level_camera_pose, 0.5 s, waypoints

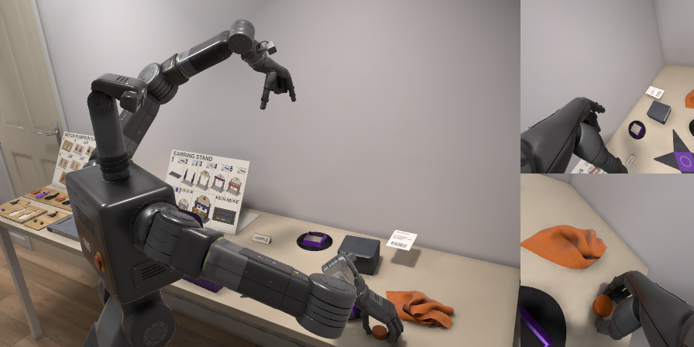R 261 852 912, 0 100 0, 96 0 -29, 40, tips 15 19 124, 21 74 126, 4 75 125, -12 74 122, -28 75 109. L 35 287 1262, 0 100 0, -79 0 -61, 72, tips 15 12 123, 16 -106 124, 6 -44 75, -10 -40 67, -21 -39 59. Base. Camera 867, -3 38 93, 100 7 0
R565713478500600500596500471040t500500500i500500500m500500500r500500500l500500500 L509572566500600500421500439072t500500500i500500500m500500500r500500500l500500500 B500500500

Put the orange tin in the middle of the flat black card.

R565713478500600500596500471018t501513498i500492499m500496499r500494500l500496500 Lr500500499l499500501
